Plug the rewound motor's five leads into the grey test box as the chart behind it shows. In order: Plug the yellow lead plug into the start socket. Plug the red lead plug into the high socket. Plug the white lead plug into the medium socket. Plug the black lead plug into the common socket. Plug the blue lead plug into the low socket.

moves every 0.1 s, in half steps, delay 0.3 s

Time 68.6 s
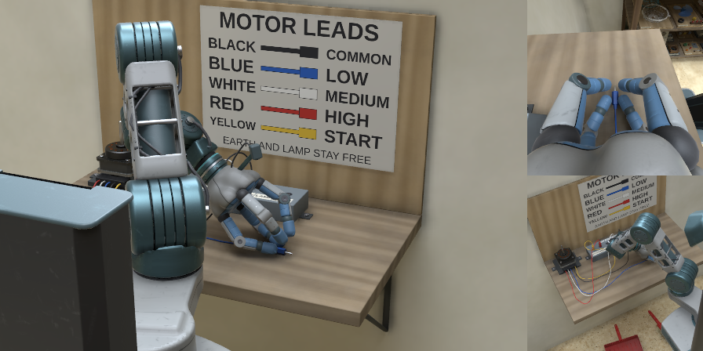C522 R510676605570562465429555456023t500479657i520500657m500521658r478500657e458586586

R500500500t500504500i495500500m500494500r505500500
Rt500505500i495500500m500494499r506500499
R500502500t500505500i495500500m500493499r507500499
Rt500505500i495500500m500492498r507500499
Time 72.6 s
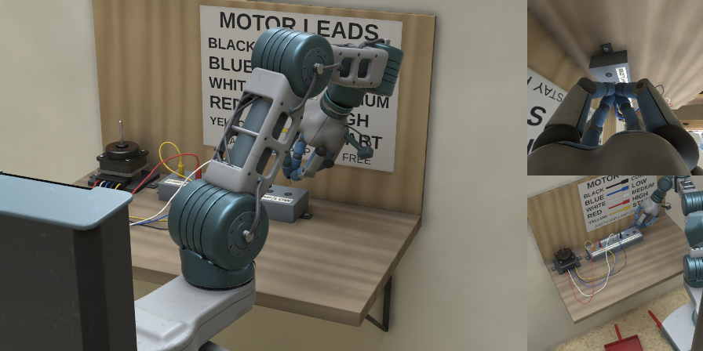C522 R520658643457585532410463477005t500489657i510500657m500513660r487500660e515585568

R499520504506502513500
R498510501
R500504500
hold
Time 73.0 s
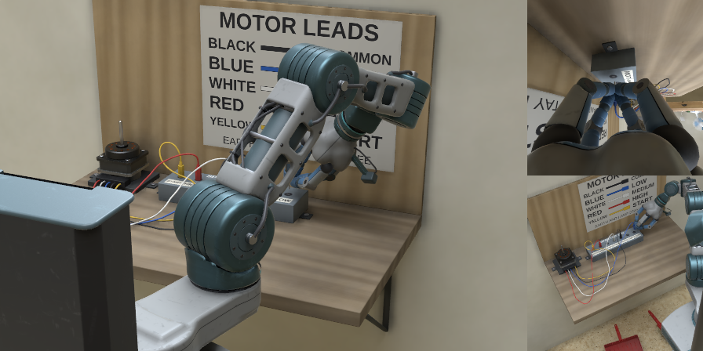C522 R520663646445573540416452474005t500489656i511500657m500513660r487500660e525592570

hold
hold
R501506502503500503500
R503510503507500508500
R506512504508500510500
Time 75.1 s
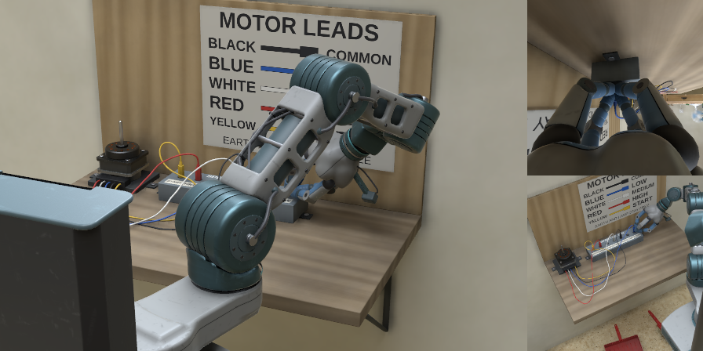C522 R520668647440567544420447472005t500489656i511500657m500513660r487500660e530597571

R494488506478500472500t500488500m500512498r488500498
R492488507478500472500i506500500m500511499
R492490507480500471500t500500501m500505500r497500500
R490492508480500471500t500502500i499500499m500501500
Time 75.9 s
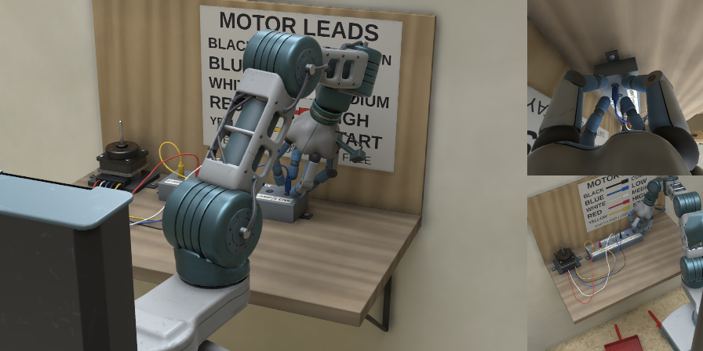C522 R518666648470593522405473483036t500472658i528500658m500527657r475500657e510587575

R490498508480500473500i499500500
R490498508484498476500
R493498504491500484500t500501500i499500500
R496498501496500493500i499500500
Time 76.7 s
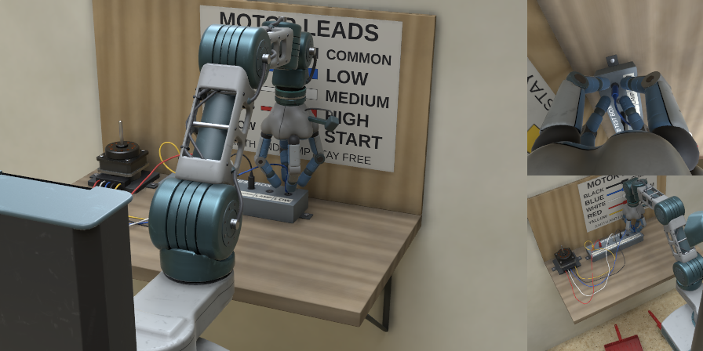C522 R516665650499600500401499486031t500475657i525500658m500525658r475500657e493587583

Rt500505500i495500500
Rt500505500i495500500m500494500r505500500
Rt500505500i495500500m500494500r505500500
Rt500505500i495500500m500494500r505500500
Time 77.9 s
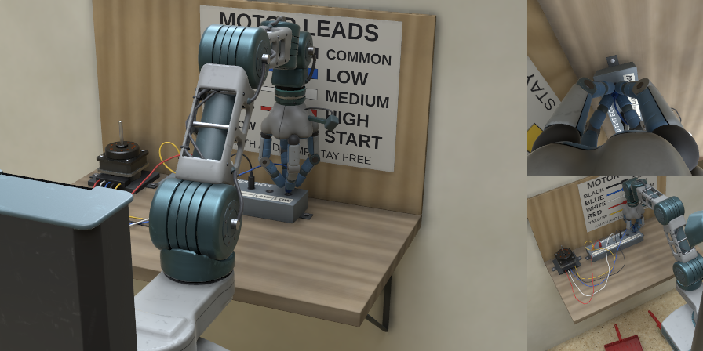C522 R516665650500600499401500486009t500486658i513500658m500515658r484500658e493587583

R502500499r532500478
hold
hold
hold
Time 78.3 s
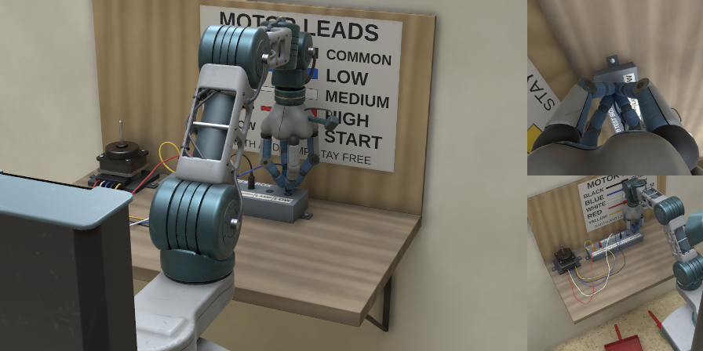C522 R516665650500600499401500486005t500488657i511500657m500513658r486500657e493587584

R500502500
R500506500
R500510500t500523485i468500476m500464474r534500476
R500514500t500525483i464500472m500461470r538500472
R500516500t500528480i461500467m500458465r541500467
R500518500t500529479i460500465m500456463r542500465
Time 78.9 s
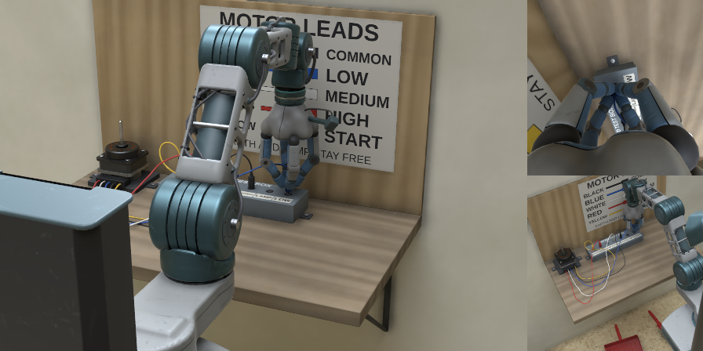C522 R516665650500600500401500486005t500488657i511500657m500513658r486500657e493587583

R502520499
R502516499
hold
hold
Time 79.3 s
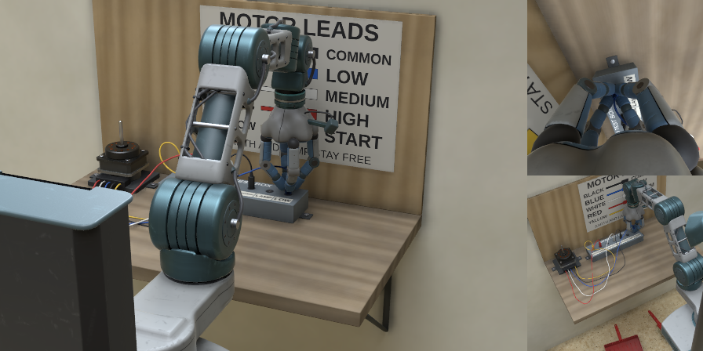C522 R516667650500600500401500486005t500489657i510500656m500512658r487500657e493587584

R500506500t500525482i465500470m500461468r538500469
R500500500t500508492i485500487m500481485r518500486
R500498500t500487500i511500499m500508498r492500498
R502494499t500480501i521500501m500519500r482500500
R502484499t500479502i523500502m500521501r480500501
R500476500t500488502i517500503m500517502r485500503
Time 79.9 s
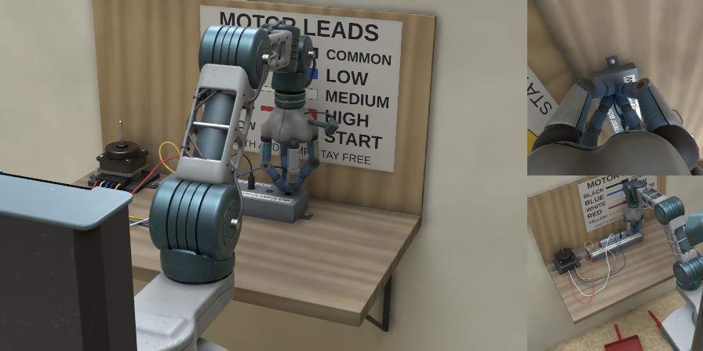C522 R516667650500600499401500486005t500488656i510500656m500513657r486500657e493587584

R500460500t500497501i506500501m500506501r494500501
R499444496r500500501
R500440481t500501500i499500500
R501444464m500499500
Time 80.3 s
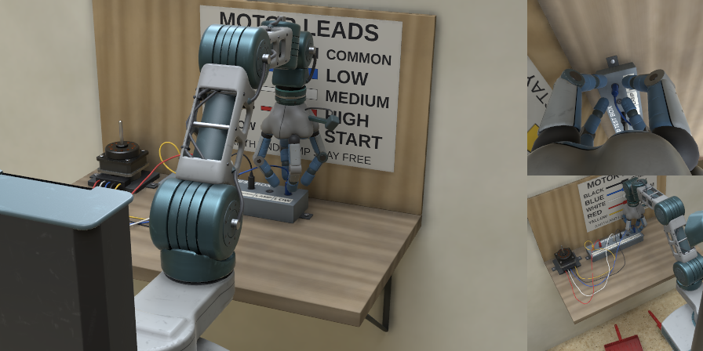C522 R516664650500600499401500486045t500468657i531500657m500531657r469500657e493587583

R502450442
R501456426e481462437
R501462420
R501466426
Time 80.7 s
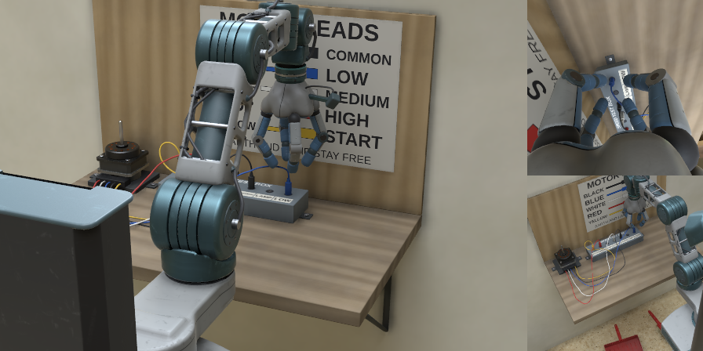C522 R516652646500600500401500486045t500468658i532500657m500532658r468500658e492583578

R502474442
R503484463
R499494484
hold
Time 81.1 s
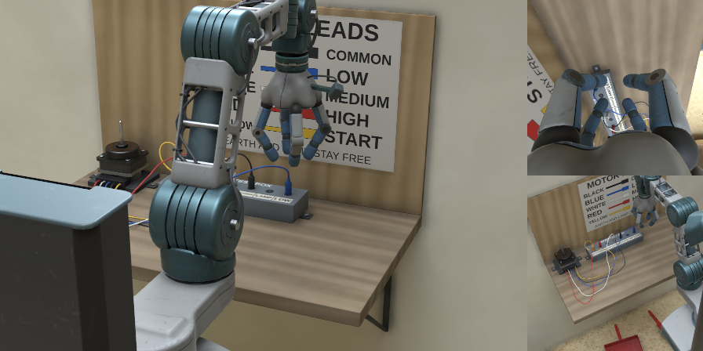C522 R517644630500600500401500486045t500468658i532500657m500532658r469500658e488576564

hold
hold
hold
hold
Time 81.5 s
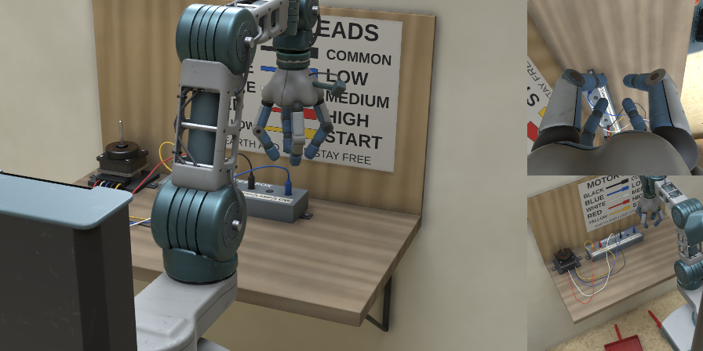C522 R517642625500600500401500486045t500468658i532500657m500532658r469500658e488575560

hold
hold
hold
hold
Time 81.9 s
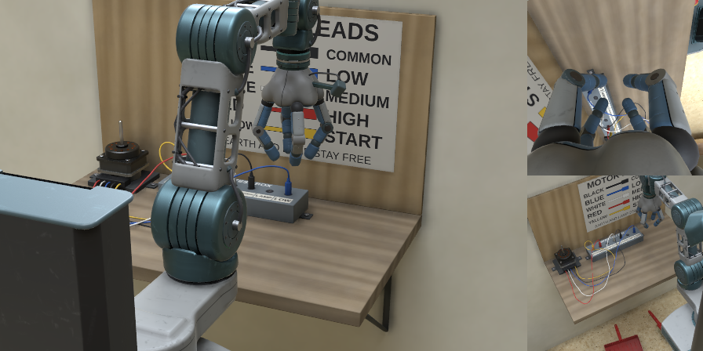C522 R517642625500600499401500486045t500468658i532500657m500532658r469500658e488575560

hold
hold
hold
hold
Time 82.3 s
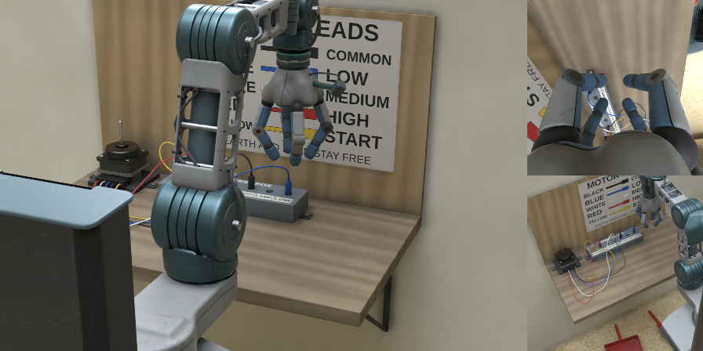C522 R517642626500600499401500486045t500468658i532500657m500532658r469500658e488575560

done
